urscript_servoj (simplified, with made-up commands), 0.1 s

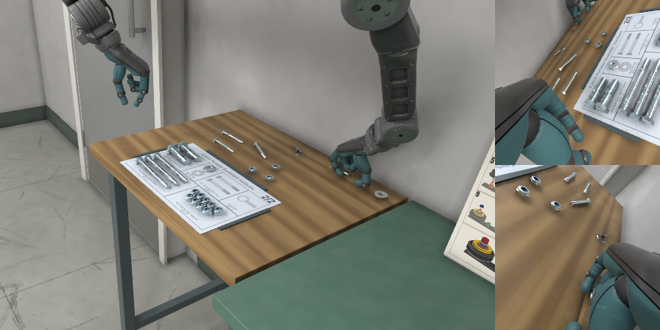R joints 66 20 -137 45 3 36 52, 533 -183 5, 11 0 -99, -2 100 0, 25, tips 17 19 106, 17 75 108, 7 43 74, -10 40 66. L joints -11 83 -63 137 -17 -37 69, 182 247 129, -8 5 -100, -84 54 10, 4, tips 15 -33 124, 16 -61 126, 6 -44 74, -10 -40 66. Torso joints 531. Base. Camera -296 -847 568, 55 70 -46, 80 -59 5
right: servoj([1.1476, 0.3527, -2.3833, 0.7811, 0.0571, 0.6298, 0.9073])
right: rq_move(190)
right: set_thumb([0.017, 0.019, 0.106])
right: set_index([0.017, 0.075, 0.108])
right: set_middle([0.007, 0.043, 0.074])
right: set_ring([-0.010, 0.040, 0.066])
left: servoj([-0.1927, 1.4479, -1.1033, 2.3870, -0.3034, -0.6474, 1.2009])
left: rq_move(243)
left: set_thumb([0.015, -0.033, 0.124])
left: set_index([0.016, -0.061, 0.126])
left: set_middle([0.006, -0.044, 0.074])
left: set_ring([-0.010, -0.040, 0.066])
set_torso([0.531])
set_base([0.000, 0.000, 0.0000])

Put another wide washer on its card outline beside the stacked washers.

right: servoj([1.1363, 0.3480, -2.3629, 0.7596, 0.0316, 0.6395, 0.9212])
right: set_thumb([0.016, 0.019, 0.107])
right: set_middle([0.007, 0.043, 0.073])
right: set_ring([-0.010, 0.041, 0.065])
left: servoj([-0.1928, 1.4511, -1.1029, 2.3898, -0.3032, -0.6476, 1.2022])
left: set_index([0.016, -0.060, 0.126])
left: set_ring([-0.010, -0.041, 0.065])
set_base([0.000, 0.000, -0.0004])
